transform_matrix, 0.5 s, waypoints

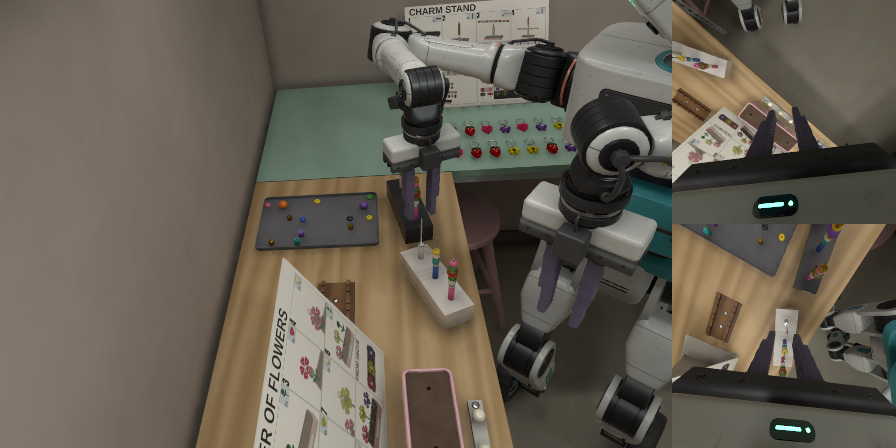R 345 -317 182, 1 0 -100, -85 52 0, 33. L 520 20 298, 0 0 -100, 0 100 0, 30. Base. Camera 1020 138 864, -53 -54 -66, -66 75 -9
right matrix: -0.522 -0.853 0.006 0.345 -0.853 0.522 0.002 -0.317 -0.005 -0.004 -1.000 0.182; gripper: 0.033
left matrix: -1.000 -0.002 0.000 0.520 -0.002 1.000 0.002 0.020 0.000 0.002 -1.000 0.298; gripper: 0.030
base: 0.000 0.000 0.000

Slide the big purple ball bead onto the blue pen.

right matrix: -0.079 -0.997 -0.001 0.281 -0.997 0.079 -0.003 -0.470 0.003 0.001 -1.000 0.098
left matrix: -1.000 -0.002 0.000 0.520 -0.002 1.000 0.003 0.020 0.000 0.003 -1.000 0.298
